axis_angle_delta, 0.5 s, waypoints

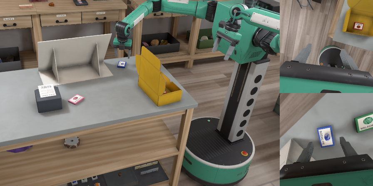R 666 -371 934, -10 -15 -98, -82 57 0, 73. L 445 248 1203, 26 0 -97, 0 -100 0, 80. Base. Camera 1441 1205 1823, -42 -72 -56, -88 47 7

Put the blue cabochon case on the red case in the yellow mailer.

right position: 0.0 -0.1 -5.9; rotation: 0.02 0.16 0.99 1.1
left position: 0.0 0.0 0.0
base: 0.0 0.0 0.0
